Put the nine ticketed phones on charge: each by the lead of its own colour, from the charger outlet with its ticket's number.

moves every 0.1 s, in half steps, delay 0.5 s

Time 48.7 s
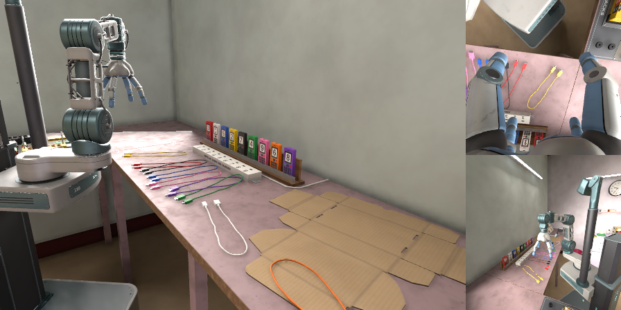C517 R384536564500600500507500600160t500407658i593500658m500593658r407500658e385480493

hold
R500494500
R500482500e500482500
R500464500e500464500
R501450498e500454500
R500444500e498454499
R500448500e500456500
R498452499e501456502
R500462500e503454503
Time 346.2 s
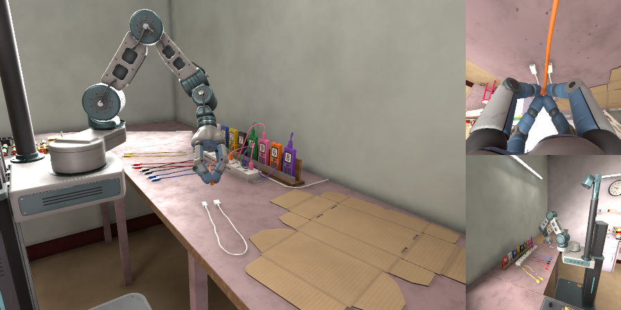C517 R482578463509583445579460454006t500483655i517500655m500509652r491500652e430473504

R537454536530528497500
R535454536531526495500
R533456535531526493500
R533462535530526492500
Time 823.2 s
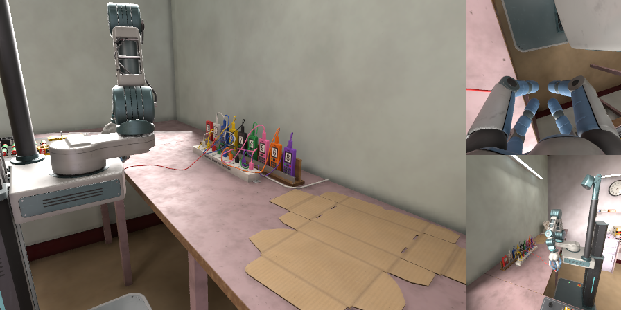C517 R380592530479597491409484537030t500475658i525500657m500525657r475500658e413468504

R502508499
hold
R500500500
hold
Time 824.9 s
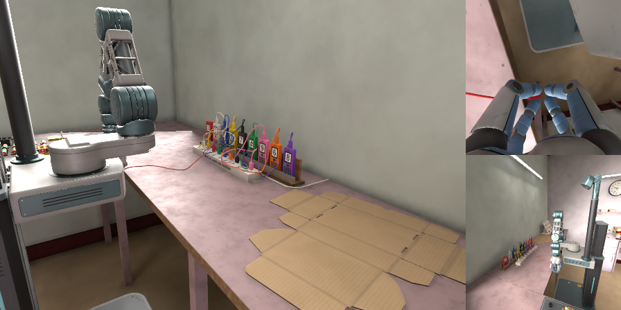C517 R381600529494600498407495537013t500483658i516500657m500516657r478500658e404471505

hold
Rm500496498
Ri496500498
Rt500501499i501500500m500500499r501500500
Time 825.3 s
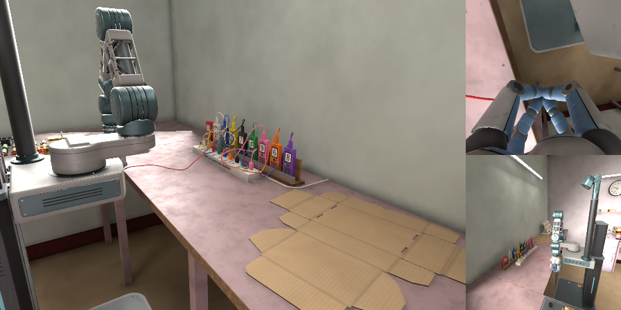C517 R381600529494600498407495537002t500487656i510500654m500509654r487500654e404471505

Rt500493501i509500502m500509502r493500502
Rt500488501i514500503m500514503r488500503
Rt500488501i513500503m500514503r488500503
Rm500509502
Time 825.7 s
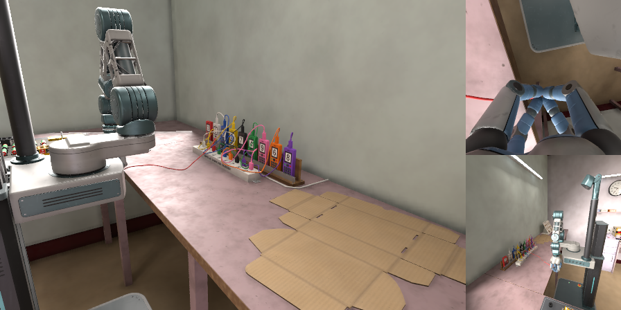C517 R381600529494600498407495537005t500487656i511500654m500511654r486500654e404471505

Rr495500501
Rt500499500i502500500r495500501
Rt500501500r495500501
Rt500501500
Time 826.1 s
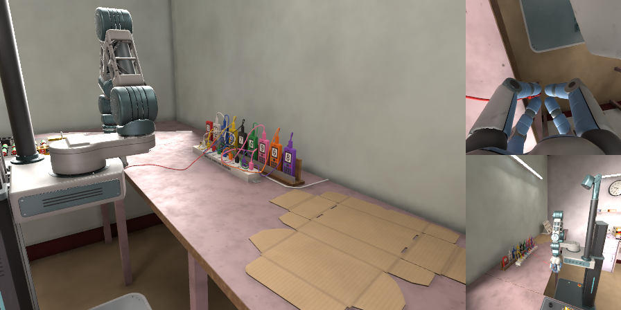C517 R381601529494600498407495537022t500479657i520500656m500520656r479500657e404471505

Rr494500501
hold
Rr494500502
Rr494500502
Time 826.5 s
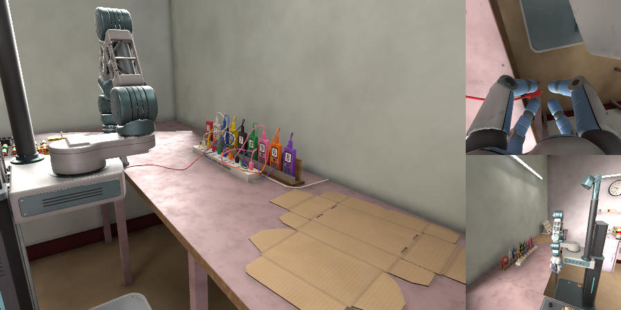C517 R381600529494600498407495537032t500474657i526500657m500526657r476500657e404471505

hold
B499500500
Rr494500503 B491500500
Rr493500503 B476500500
Rr496500502 B462500500
Rr502500499 B453500501
Rr504500498 B451500501
Rr504500498 B455500500
